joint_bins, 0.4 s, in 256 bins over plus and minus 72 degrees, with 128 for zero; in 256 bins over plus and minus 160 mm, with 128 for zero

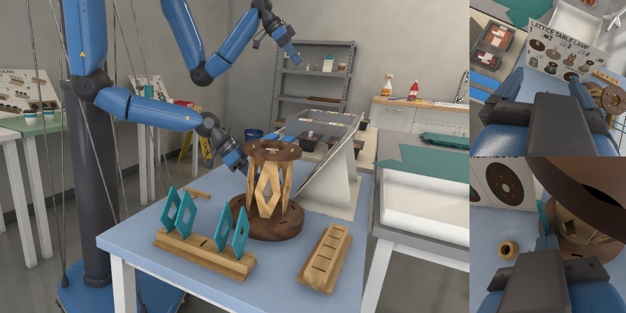R joints -20 -9 88 -21 -36 29, 510 -106 82, 72 4 -69, 5 -100 0, 3. L joints -2 18 128 0 -105 0, 582 200 436, 65 -2 -76, -3 -100 0, 94. Torso joints 793. Camera 580 -894 409, -17 94 -31, 98 20 7

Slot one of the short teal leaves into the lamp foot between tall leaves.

128 128 128 128 128 128 36 128 128 128 128 128 128 255 128
